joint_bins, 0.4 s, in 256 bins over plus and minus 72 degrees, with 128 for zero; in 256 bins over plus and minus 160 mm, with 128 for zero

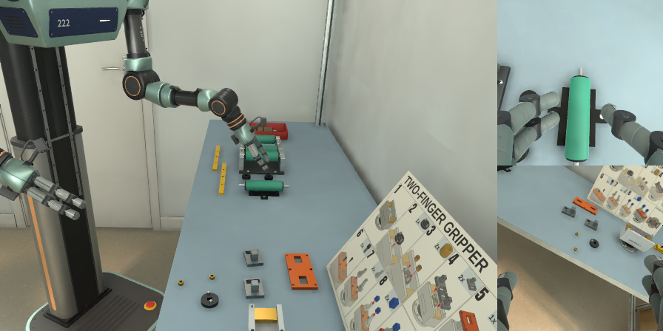R joints -50 67 117 32 1 74, 388 -329 1002, 71 43 -56, 68 -60 41, 126, tips 0 -75 146, 12 74 147, -12 74 147. L joints 0 -2 93 -16 -61 121, 539 271 903, 52 21 -83, 45 -89 6, 42, tips 0 30 146, 12 -29 147, -12 -29 146. Torso joints 884. Base. Camera 989 -798 1406, -39 83 -41, 90 44 3

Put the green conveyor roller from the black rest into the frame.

128 128 128 128 128 128 255 128 128 128 128 128 128 128 128 128 129 127 121 126 133 130 86 128 128 128 128 128 128 128 128 128 128 128 128 128
